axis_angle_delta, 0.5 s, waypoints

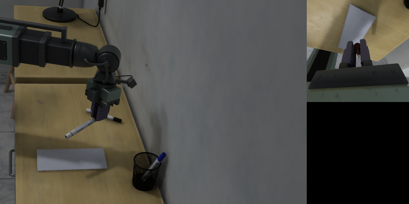R 522 -157 911, -6 -6 -100, 56 -83 2, 14. Camera 272 -1347 1725, 28 81 -52, 96 -24 15

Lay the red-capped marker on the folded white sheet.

position: -2.1 2.4 0.6; rotation: -0.48 0.85 0.23 10.7; gripper: 0.0
